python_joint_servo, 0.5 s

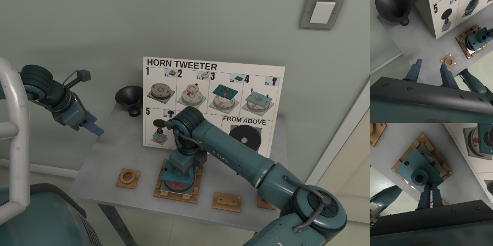R joints 75 33 -82 106 -102 94 -2, 423 -105 67, 0 -1 -100, 96 -27 0, 7. L joints 84 62 -76 131 -99 81 37, 400 179 173, 31 -20 -93, -54 -84 0, 47. Torso joints 355. Base. Camera 72 -273 709, 60 30 -74, 40 -91 -5
right.servo_j([1.310, 0.580, -1.433, 1.857, -1.781, 1.632, -0.040])
right.gripper.move(0.007)
left.servo_j([1.470, 1.074, -1.318, 2.294, -1.726, 1.422, 0.646])
left.gripper.move(0.047)
torso.move(0.355)
base.move(0.000, 0.000, 0.000)

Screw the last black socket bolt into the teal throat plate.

right.servo_j([1.236, 0.571, -1.343, 1.855, -1.826, 1.689, 1.163])
right.gripper.move(0.000)
